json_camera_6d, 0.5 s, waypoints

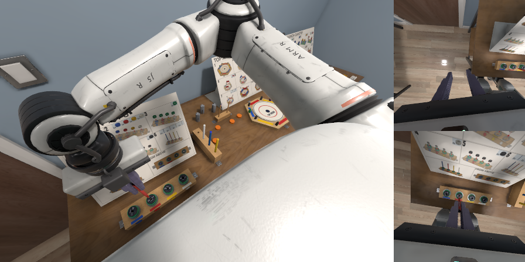R -163 153 361, 0 63 78, 81 -46 37, 8. L -490 230 146, 0 63 77, 70 -55 46, 44. Base. Head -34 51. Camera 567, 0 -63 -77
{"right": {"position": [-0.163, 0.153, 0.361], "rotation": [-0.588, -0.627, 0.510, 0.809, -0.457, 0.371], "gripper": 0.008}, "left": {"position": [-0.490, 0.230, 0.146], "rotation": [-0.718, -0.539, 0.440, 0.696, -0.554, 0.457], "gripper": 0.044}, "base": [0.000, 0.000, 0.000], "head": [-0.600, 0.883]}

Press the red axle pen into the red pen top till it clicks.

{"right": {"position": [-0.163, 0.157, 0.367], "rotation": [-0.580, -0.632, 0.514, 0.815, -0.449, 0.368], "gripper": 0.000}, "left": {"position": [-0.490, 0.230, 0.146], "rotation": [-0.711, -0.543, 0.446, 0.703, -0.550, 0.450], "gripper": 0.044}, "base": [0.000, 0.000, 0.000], "head": [-0.598, 0.884]}
